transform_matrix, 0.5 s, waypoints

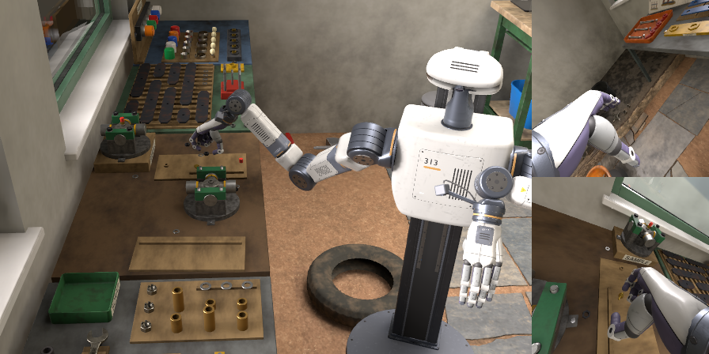R -66 -779 96, 15 -1 -99, -8 -100 0, 29, tips 17 15 109, 16 75 108, 6 43 74, -10 41 66, -21 39 59. L 476 73 219, 0 0 -100, -100 0 0, 96, tips 15 12 123, 21 -106 124, 4 -106 125, -13 -107 122, -28 -104 102. Base. Camera 1540 -38 1085, -81 -27 -52, -32 95 1
right matrix: 0.985 -0.080 0.152 -0.066 -0.079 -0.997 -0.009 -0.779 0.152 -0.003 -0.988 0.096; gripper: 0.029; thumb: 0.017 0.015 0.109; index: 0.016 0.075 0.108; middle: 0.006 0.043 0.074; ring: -0.010 0.041 0.066; little: -0.021 0.039 0.059
left matrix: 0.000 -1.000 -0.001 0.476 -1.000 0.000 -0.001 0.073 0.001 0.001 -1.000 0.219; gripper: 0.096; thumb: 0.015 0.012 0.123; index: 0.021 -0.106 0.124; middle: 0.004 -0.106 0.125; ring: -0.013 -0.107 0.122; little: -0.028 -0.104 0.102
base: 0.000 0.000 0.000

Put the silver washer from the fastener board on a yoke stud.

right matrix: 0.781 -0.625 0.000 -0.189 -0.625 -0.781 -0.006 -0.857 0.004 0.005 -1.000 0.033; gripper: 0.016; thumb: 0.017 0.024 0.106; index: 0.017 0.069 0.108; middle: 0.006 0.043 0.075; little: -0.021 0.039 0.060
left matrix: 0.001 -1.000 -0.001 0.476 -1.000 -0.001 -0.001 0.073 0.001 0.001 -1.000 0.220
